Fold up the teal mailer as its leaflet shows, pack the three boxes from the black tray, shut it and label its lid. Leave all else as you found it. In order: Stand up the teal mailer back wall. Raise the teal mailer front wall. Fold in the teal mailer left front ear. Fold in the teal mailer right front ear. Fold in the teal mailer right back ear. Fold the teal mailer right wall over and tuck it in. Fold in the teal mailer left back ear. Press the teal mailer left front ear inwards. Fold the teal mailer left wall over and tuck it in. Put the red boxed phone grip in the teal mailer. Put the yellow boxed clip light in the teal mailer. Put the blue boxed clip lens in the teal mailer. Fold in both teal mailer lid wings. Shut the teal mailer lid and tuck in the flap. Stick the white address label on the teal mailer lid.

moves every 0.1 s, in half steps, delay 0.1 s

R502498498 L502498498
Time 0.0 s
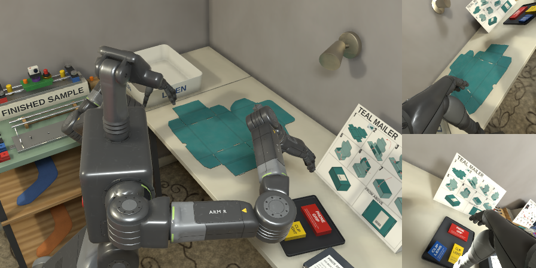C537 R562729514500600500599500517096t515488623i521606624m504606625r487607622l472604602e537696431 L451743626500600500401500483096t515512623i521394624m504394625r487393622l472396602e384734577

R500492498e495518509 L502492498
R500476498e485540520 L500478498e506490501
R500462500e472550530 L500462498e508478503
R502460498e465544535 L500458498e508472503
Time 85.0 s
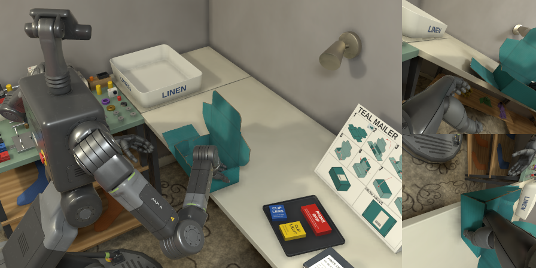C537 R517775549575562520440552561001t522555621i519575624m504567624r488566621l473571609e481742454 L433790605574541447442500419080t515501624i522405626m504406626r488405621l473407608e318731607

hold
Rt499539468r500496499
Rr500493498
R502502498
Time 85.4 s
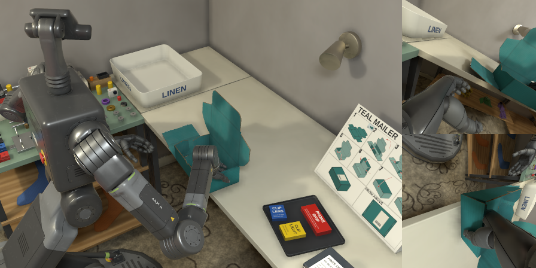C537 R517775549576562520440552561001t522555621i519575624m504567624r488570621l473571609e481742454 L433790605574541447442500419080t515501624i522405626m504406626r488405621l473407608e318731607

Rr500504501
hold
hold
Rt498539468r500497500
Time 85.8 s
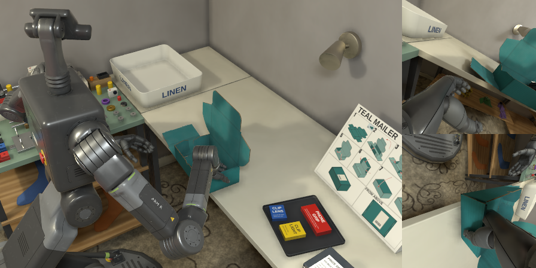C537 R517775549576562520440552561001t522555621i519575624m504567624r488569621l473571609e481742454 L433790605574541447442500419080t515501624i522405626m504406626r488405621l473407608e318731607

R502500500r500494499
R502500500500496500500r500496499
R504500499500492500500r500504501
R504500497500488500500
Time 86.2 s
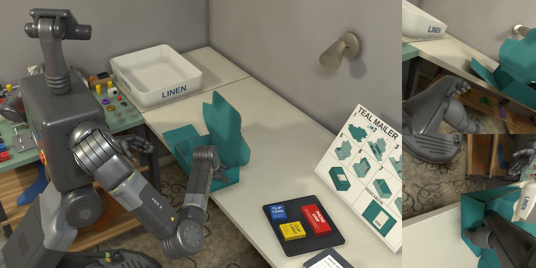C537 R517775549575563521440552561001t522555621i519575624m504567624r488565620l473571609e481742454 L433790605574541447442500419080t515501624i522405626m504406626r488405621l473407608e318731607

R504500497500488498500
Rt497539468r500500499
Rr500497499
R504500499500498500500r500496499
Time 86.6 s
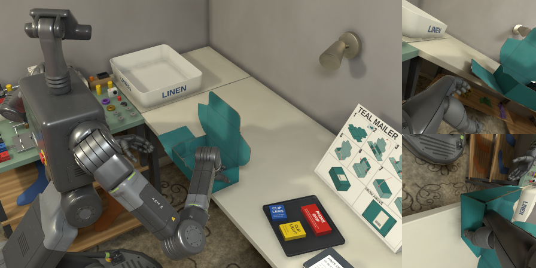C537 R518775549574562526436553556001t522555621i519575624m504567624r488570622l473571609e482741452 L433790605574541447442500419080t515501624i522405626m504406626r488405621l473407608e318731607

Rr500495499
Rr500502500
Rr500505501
Rt496522487i501485497m501495498r500503501
